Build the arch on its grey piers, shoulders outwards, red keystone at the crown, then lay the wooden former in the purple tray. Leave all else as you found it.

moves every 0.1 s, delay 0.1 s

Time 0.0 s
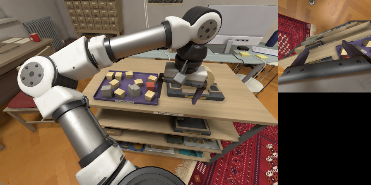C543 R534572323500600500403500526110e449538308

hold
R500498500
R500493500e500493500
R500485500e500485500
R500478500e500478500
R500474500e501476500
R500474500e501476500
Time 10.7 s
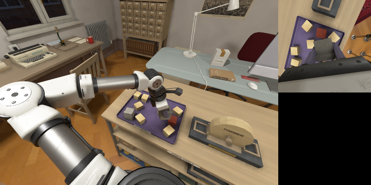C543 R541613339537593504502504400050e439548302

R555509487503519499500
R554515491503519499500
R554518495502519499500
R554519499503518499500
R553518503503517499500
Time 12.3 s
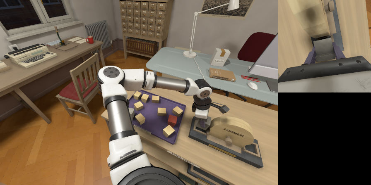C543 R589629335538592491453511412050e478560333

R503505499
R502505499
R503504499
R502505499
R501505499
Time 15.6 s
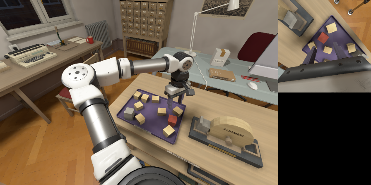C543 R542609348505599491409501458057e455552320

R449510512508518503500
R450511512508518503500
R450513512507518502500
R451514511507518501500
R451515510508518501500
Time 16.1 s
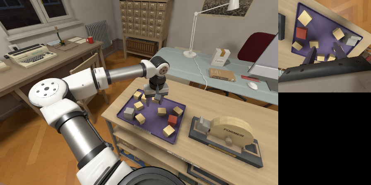C543 R517615354501600504401501489057e439557306

R452517509508519501500
R453518509508518500500
R453520509507517500500
R455520508506514500500
R464519506504509500500
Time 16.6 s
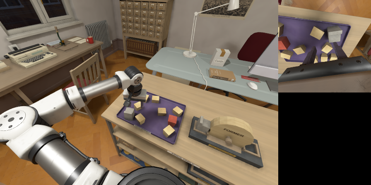C543 R493624359503599516402500519057e425567287

R475515504502504500500
R488509502
hold
R500500500500500500500
hold
R500500500
R501507500
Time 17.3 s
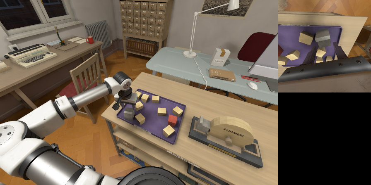C543 R486628360504598518403500523057e423570283

R502518500
R502527500
R501530500
R500526500
R500517500
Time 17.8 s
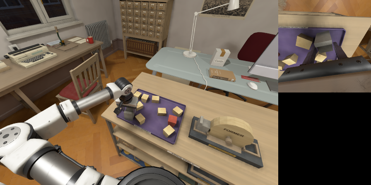C543 R486639360504598517403500523057e423575284

R500509500
hold
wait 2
R500500500500500500481
hold
hold
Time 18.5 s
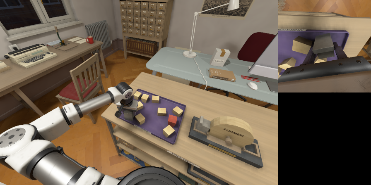C543 R486642360504598518403500522057e423576284

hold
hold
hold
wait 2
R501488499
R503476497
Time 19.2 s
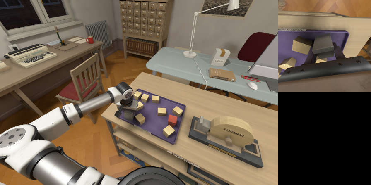C543 R487641359504598517403500522050e423576284

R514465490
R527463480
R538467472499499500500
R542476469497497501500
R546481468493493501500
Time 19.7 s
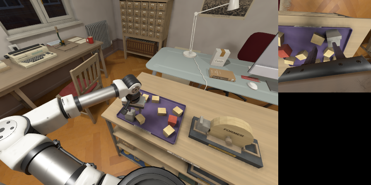C543 R500625349503599517402500521040e425565287

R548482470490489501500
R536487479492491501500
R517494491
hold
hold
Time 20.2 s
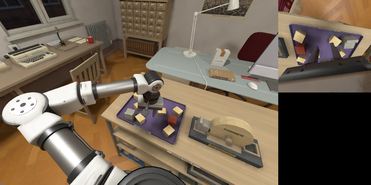C543 R514620341500600508401500510038e432559298

hold
hold
R489503506501501500517
R478506514502503500500
R466510522504506499500
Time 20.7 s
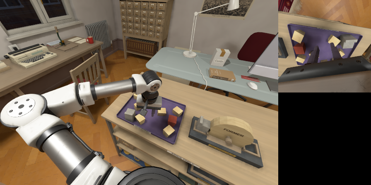C543 R510621343501600509401500512038e430561296

R459512526505509499500
R456513528506510499500
R458511527506509499500
R467510521504507500500
R478509514503504500500
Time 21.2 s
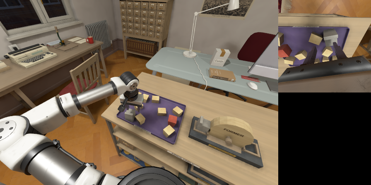C543 R490627356505599516404500526055e423568284

R490506507
hold
hold
hold
R500512499
R500524499499500500500
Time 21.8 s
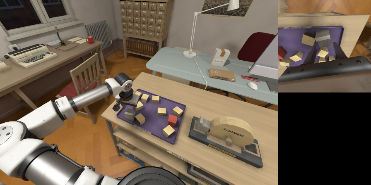C543 R488628358505598518404500528055e422570282

R500531499
R501528500
R501521500
R500513500
hold
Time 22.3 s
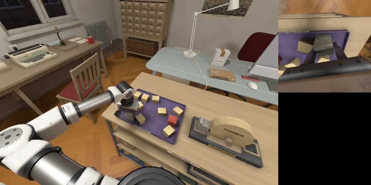C543 R488641358505598517404500528055e422575283

R500506500500499501483
R500506501
R500506501500500501500
hold
hold
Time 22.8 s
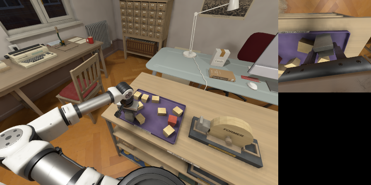C543 R488641358506598517404501527050e422575283

hold
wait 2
R501495500
R505483499
R518469496500499502500
R531463490498497502500
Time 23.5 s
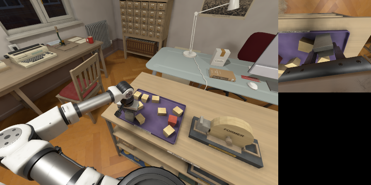C543 R489637357505598517404500527050e423571284

R543465486495494503500e519478534
R547470484492491505500e527477543
R550474483490489506500e533476547
R550476482490488506500e539475546
R551478482490488505500e540478542
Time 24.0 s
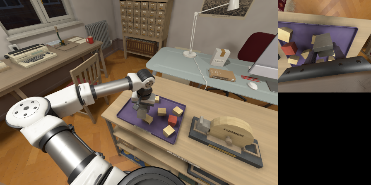C543 R509623351496600507401495516050e433562300

R551478482491488504500e542480538
R552479482492487503500e542484534
R552480482492487502500e543485530
R553481482493488501500
R553480482494488501500
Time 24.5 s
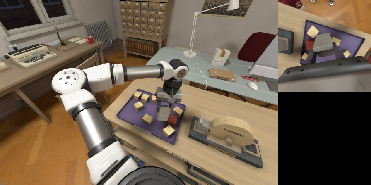C543 R537611340490599488401489493050e459551322

R553481482495487500500
R553481483496487499500
R554482483498487499500
R555483482499487499500
R555484482500487499500e544500513
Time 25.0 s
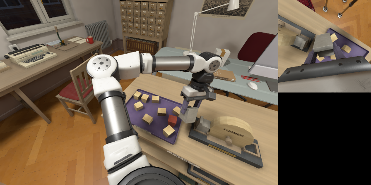C543 R565602331494598480405488472050e482545330

R554485483500487498500e544503511
R554486483501486498500
R555487483502486499500e547497504
R556488483504486499500e550502504
R556491483505487499500e551500500
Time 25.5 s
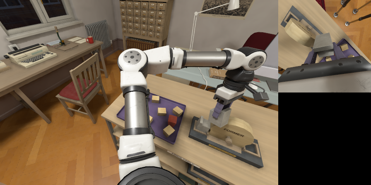C543 R593595322500598480414490450050e505546334

R555494483506486500500e552503498
R554497483507486500500e555500493
R554502483508486501500
R554508484509486501500
R551516484510486502500
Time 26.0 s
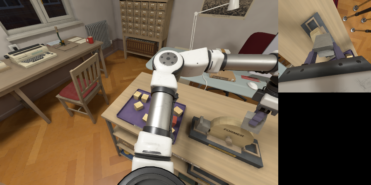C543 R620594314502600492429496430050e533544329

R547524485511486503500
R540533487511486504500
R533541490512487505500
R521549495511488505500
R510552499510491505500
